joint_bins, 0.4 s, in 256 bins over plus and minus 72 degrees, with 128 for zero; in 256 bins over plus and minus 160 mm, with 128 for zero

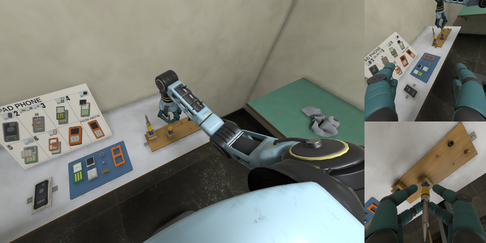R joints 37 11 -20 76 23 -108 147, 539 -194 148, 0 1 -100, -64 -77 -1, 27, tips 19 -22 131, 19 22 131, -19 12 126, -19 -10 125. L joints -23 30 64 131 -76 101 -152, 318 368 367, 56 -62 -55, -82 -50 -28, 112, tips 19 66 131, 19 -66 131, -19 -66 131, -19 66 131. Torso joints 810. Base. Head -28 52. Camera 113 -32 704, 54 -29 -79, -48 -88 0

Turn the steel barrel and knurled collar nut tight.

128 128 128 129 128 128 128 63 128 128 128 128 128 128 128 135 126 128 122 125 128 128 128 128 128 128 128 255 128 128 128 128 128 128 128 128 128 128 128 128 128 128 128 128 128 128
